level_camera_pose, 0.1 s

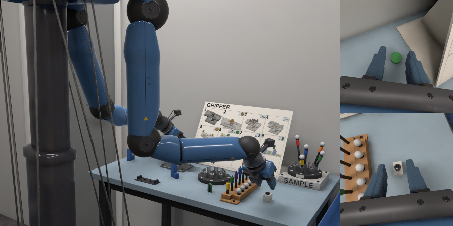R 338 475 1270, 43 71 56, 79 0 -61, 38. L 89 481 1827, 71 62 34, 37 10 -93, 39. Base. Camera 549, 0 18 98, 100 -1 0
R584619568543571556579500439038 L522620707571562534537510407039 B500500500

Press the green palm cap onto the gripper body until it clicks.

L523624707570564532542501409039
